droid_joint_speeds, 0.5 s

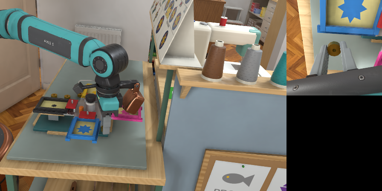R joints 41 29 64 0 87 -48, 726 -580 107, 0 0 -100, -12 99 0, 23. Camera 641 -1324 620, 22 86 -46, 97 -19 11

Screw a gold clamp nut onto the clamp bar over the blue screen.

[-0.05, -0.20, 0.26, 0.00, -0.07, -1.96, 0.99]
